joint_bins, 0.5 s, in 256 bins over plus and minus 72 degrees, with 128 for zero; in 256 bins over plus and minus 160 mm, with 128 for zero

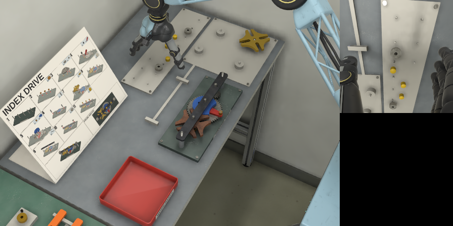R joints 31 55 34 72 -31 62 4, 868 -185 68, 1 -1 -100, 100 2 1, 152, tips 0 -93 176, 30 91 178, 0 90 178, -30 90 178. Torso joints 497. Base. Camera 154 940 1371, 32 -54 -78, -86 -51 0

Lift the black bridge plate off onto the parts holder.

133 113 129 153 131 118 134 219 128 141 128 128 116 128 128 115 128 128 115 128 128 128 128 128
